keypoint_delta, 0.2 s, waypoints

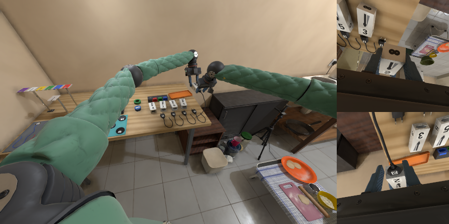R 224 389 701, -12 87 48, -97 -1 -24, 41. L 199 394 807, 12 87 -48, 97 0 24, 44. Camera 547, 0 64 77, 100 0 0

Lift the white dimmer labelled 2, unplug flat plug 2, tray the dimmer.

R497505508500500499500500499 L500500500490499498510499502
